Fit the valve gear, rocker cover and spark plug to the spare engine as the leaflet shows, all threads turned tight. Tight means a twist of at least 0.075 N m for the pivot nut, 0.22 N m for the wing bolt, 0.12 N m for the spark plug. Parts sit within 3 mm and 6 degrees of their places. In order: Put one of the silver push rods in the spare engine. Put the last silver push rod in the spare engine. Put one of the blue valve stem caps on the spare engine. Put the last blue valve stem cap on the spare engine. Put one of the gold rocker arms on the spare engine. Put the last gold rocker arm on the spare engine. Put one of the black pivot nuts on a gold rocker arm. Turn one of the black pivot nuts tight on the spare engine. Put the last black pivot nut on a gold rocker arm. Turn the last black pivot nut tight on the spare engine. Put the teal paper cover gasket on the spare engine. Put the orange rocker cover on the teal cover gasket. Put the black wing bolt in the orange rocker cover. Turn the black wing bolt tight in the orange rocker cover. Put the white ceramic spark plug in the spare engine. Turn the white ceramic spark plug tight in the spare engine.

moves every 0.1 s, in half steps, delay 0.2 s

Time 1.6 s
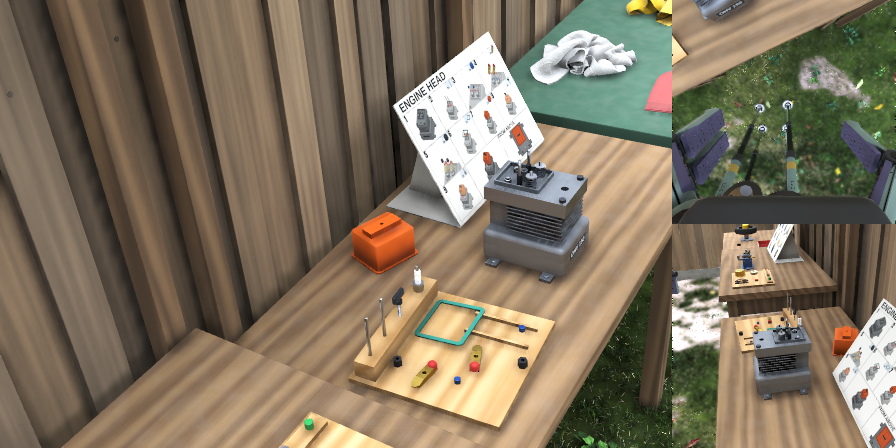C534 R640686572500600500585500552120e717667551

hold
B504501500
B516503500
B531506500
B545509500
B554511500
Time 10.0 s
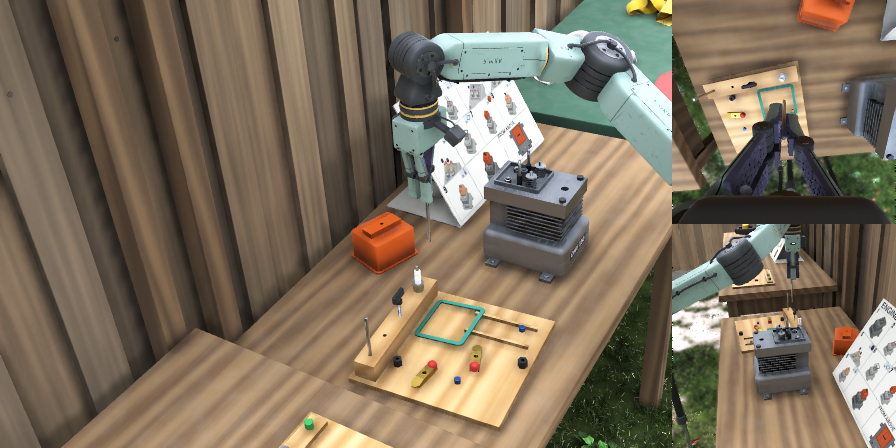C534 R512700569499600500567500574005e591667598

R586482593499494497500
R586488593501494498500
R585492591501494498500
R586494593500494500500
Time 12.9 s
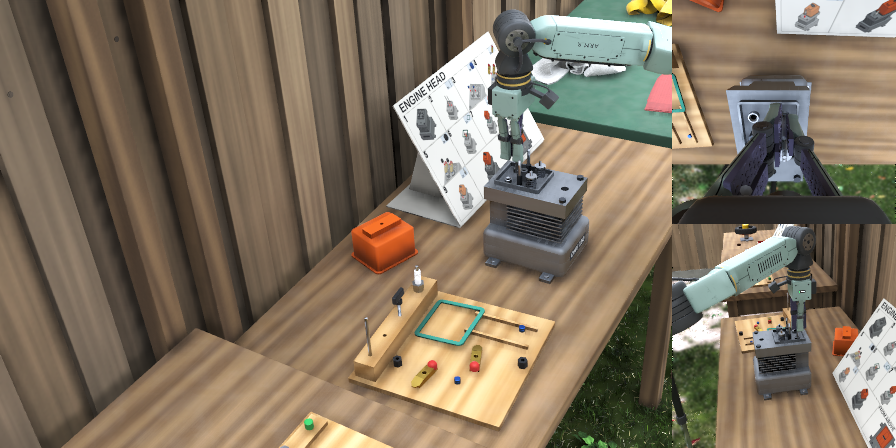C534 R559719619500600500558500582005e646678610

hold
hold
R500502500500500500516
hold
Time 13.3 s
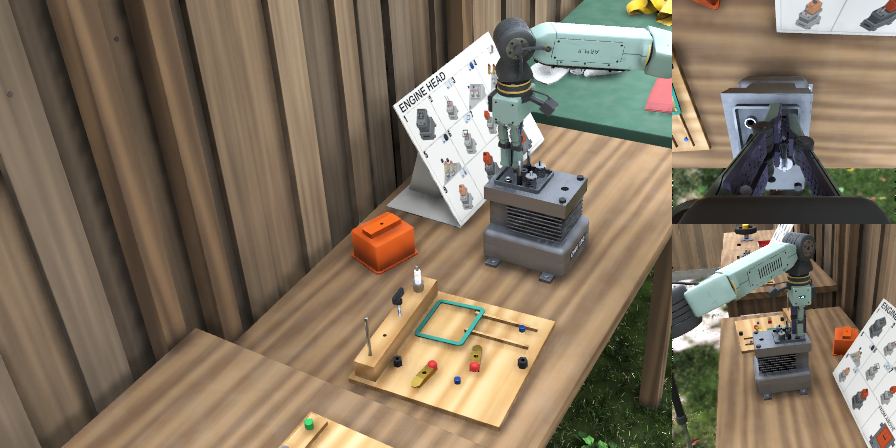C534 R559722619500600500558500581005e646680611

hold
hold
hold
hold
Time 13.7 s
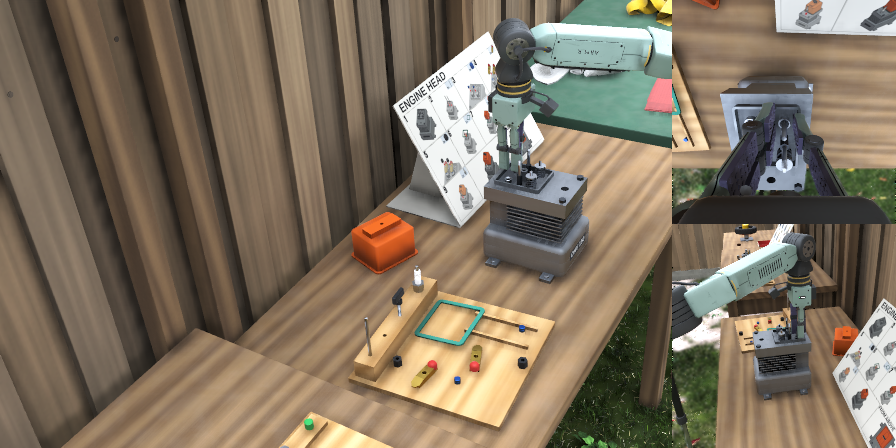C534 R559722619500600500558500581022e646680611

hold
hold
R500486500
R500470500
R497448497
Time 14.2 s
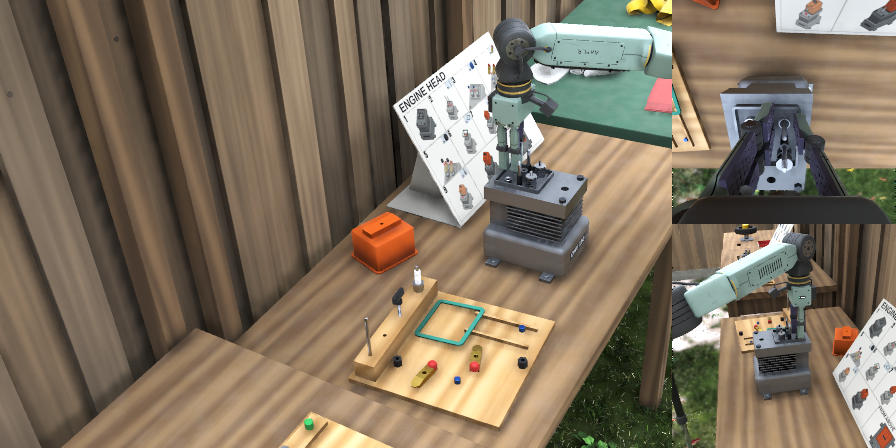C534 R559722619500600500558500581022e646680611

R493436491
R478438474
R460452454
R439470431
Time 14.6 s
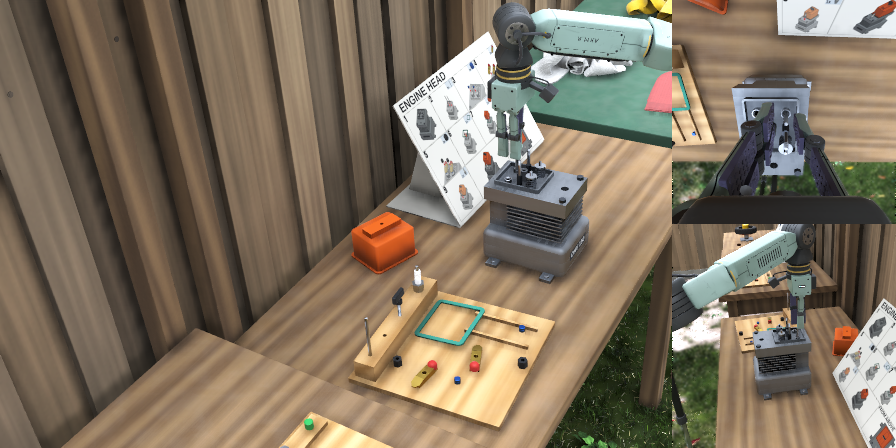C534 R558712618500600500558500581022e645675609

R425486417
R419502409
R419510409e422482491
R421514411e421484487
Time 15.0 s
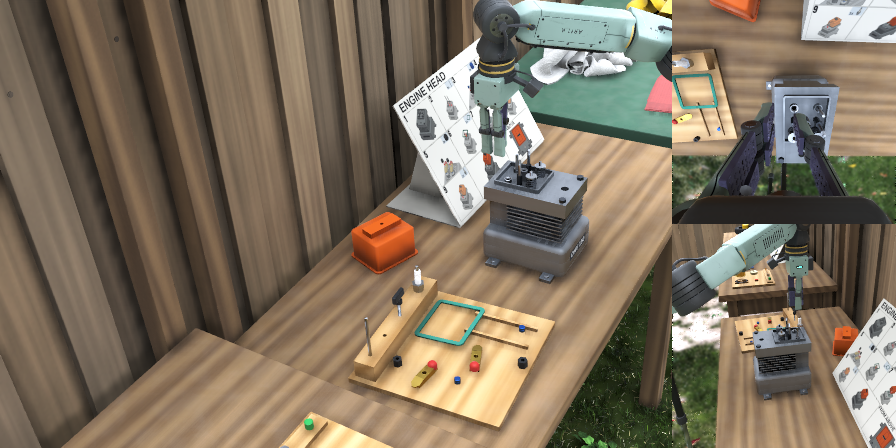C534 R547705606500600500558500581022e633670608

R419518409e416490485
R418524408e411496481
R418526408e407506479
R421528411e401530483
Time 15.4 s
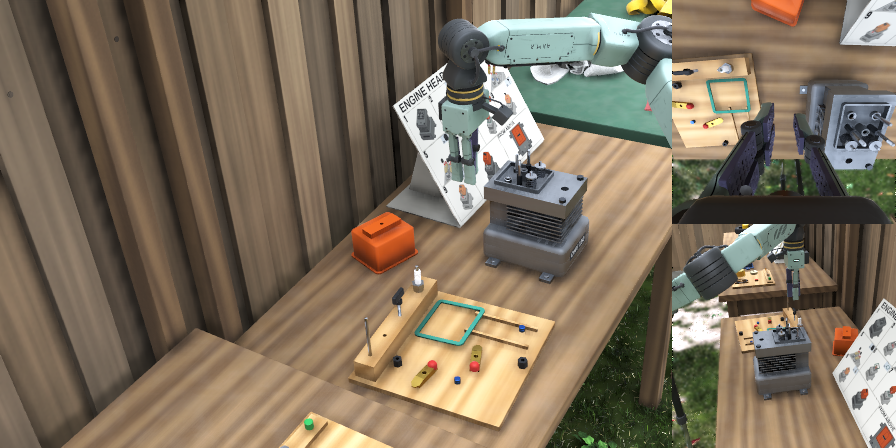C534 R530708587501600500558499581022e616666606

R421530410e400530476
R419534409e404522465
R421532411
R422532412
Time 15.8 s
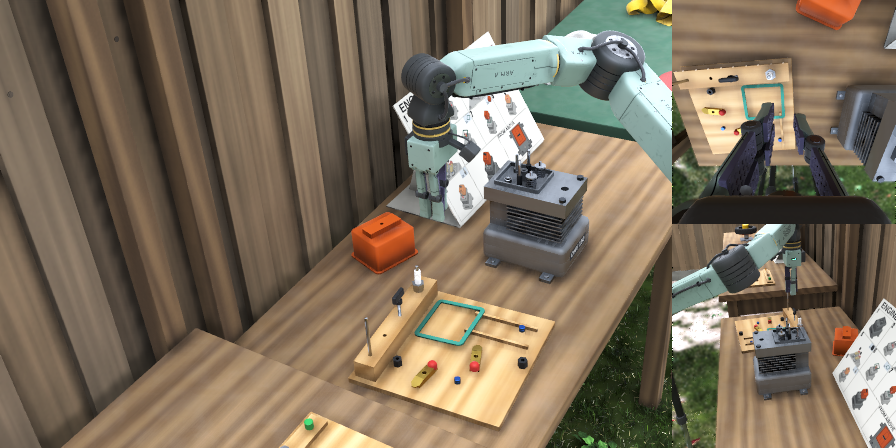C534 R513714568501600500558499582022e595670601

R422534414
R422536414
R424536415
R430534421
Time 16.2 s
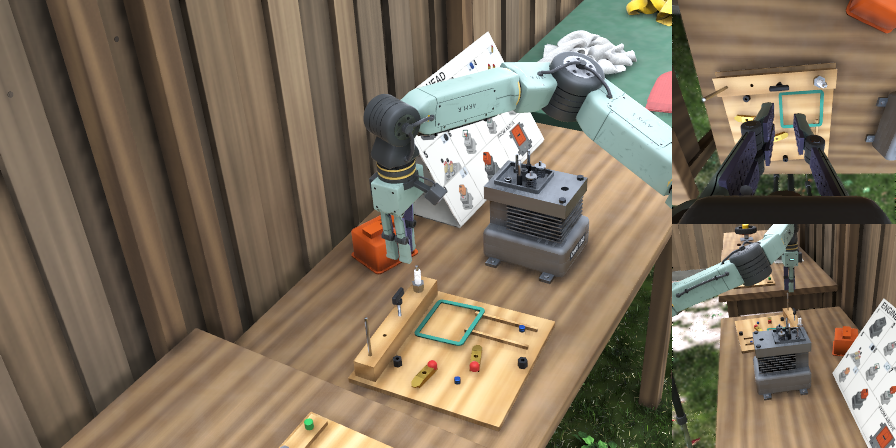C534 R497721549501600500558499581022e575673590

R437530431
R451524449
R470514471
R485506488
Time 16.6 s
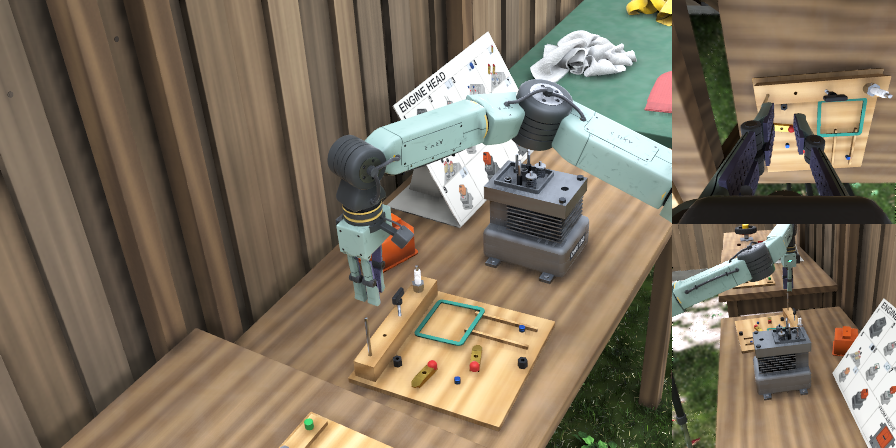C534 R482728533501600500558499581022e560678576

hold
hold
hold
R501510503
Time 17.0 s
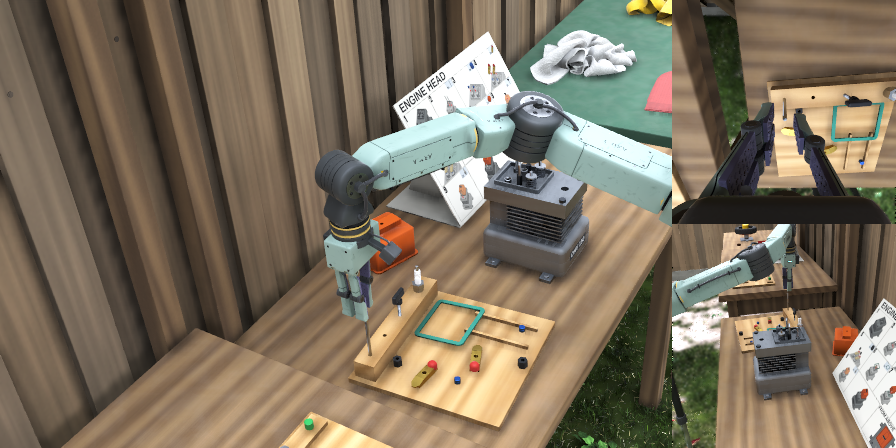C534 R478730528500600500558500581022e556679572

R502518501
R500526500
R500526500
R500526500
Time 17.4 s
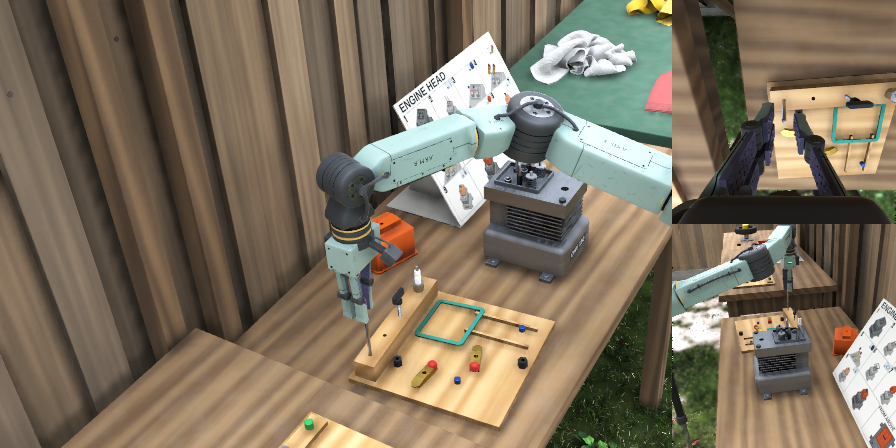C534 R478731529500600500558500581022e556680572

R500524500
R500524500
R500520500
R500512500
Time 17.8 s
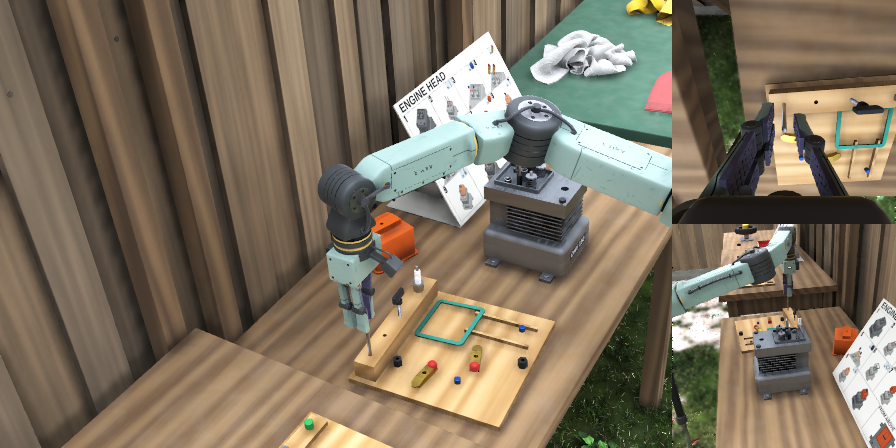C534 R478737529500600500558500581022e556682573

hold
hold
hold
R500500500500500500478
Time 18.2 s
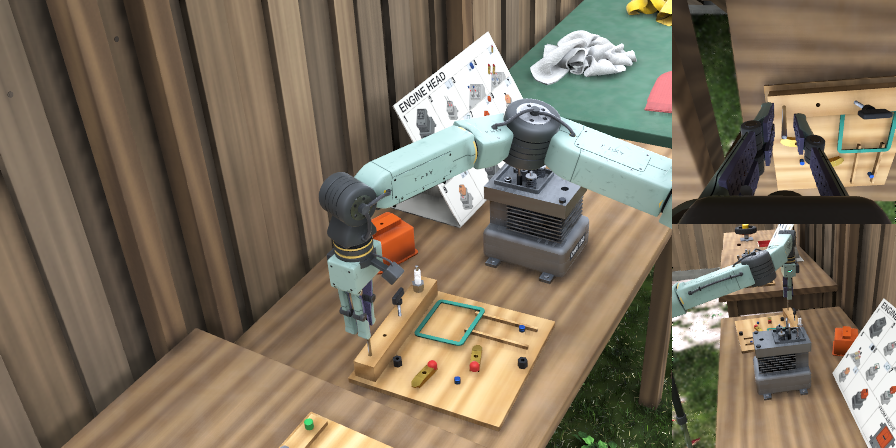C534 R478740529500600500558500581022e556684574

hold
hold
hold
hold
hold
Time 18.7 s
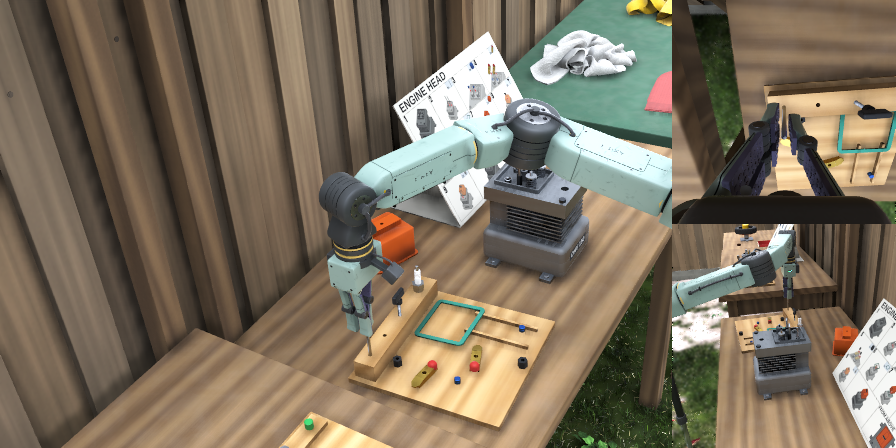C534 R478740529500600500558500581006e556684574

hold
hold
R500492500
R500478500
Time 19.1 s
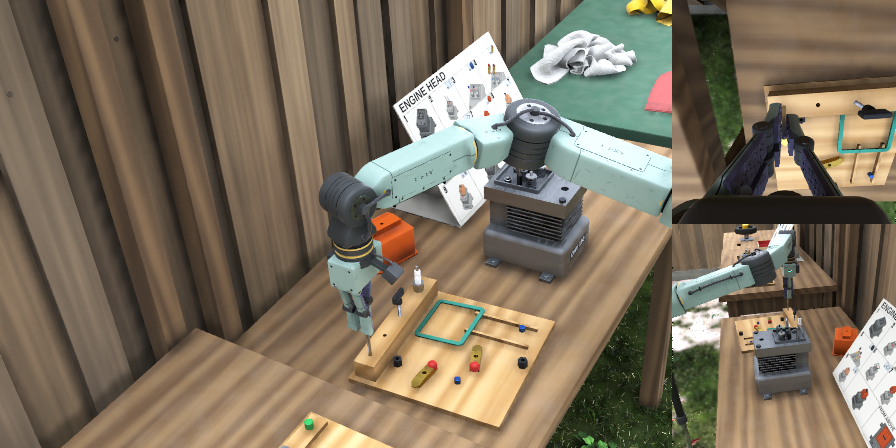C534 R478740529500600500558500581005e556684574

R500458500
R501438503
R514430514
R533436536
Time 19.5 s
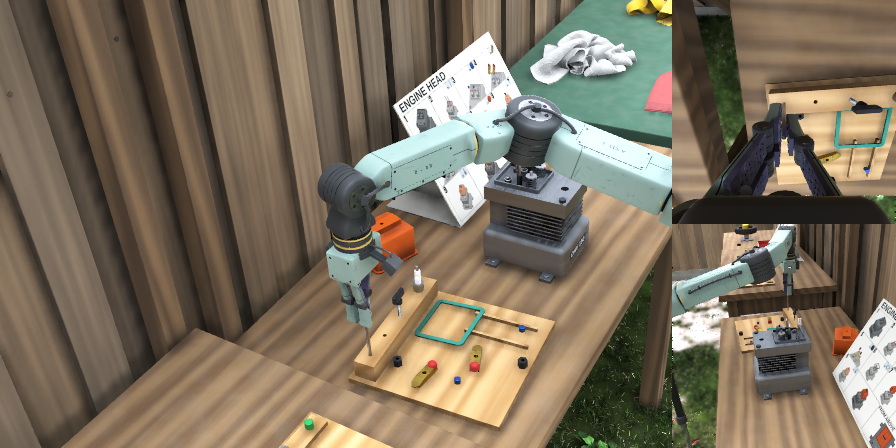C534 R478734529500600500558500581005e556682573

R552442559
R567444577500500500500
R575450583
R580454587
